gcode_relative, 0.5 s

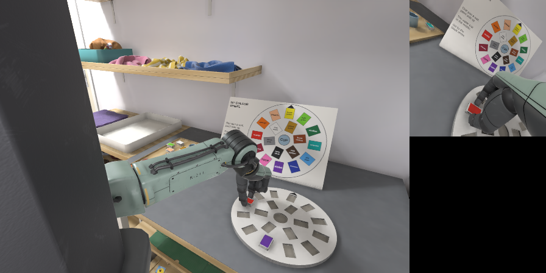R 315 -358 33, 0 0 -100, 70 -72 0, 12, tips 19 34 149, 21 77 151, 8 54 75, -13 52 68. Base. Camera -204 -163 484, 91 -10 -40, -11 -99 0

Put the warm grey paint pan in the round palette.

G91 G1 X32.9 Y21.8 Z32.0 A-0.4 B0.0 C-0.2 S18.8
M100 (thumb) -0.2 -3.2 -1.0
M100 (index) -0.5 4.1 -0.9
M100 (middle) -0.9 -1.0 12.0
M100 (ring) 0.0 -2.4 10.2
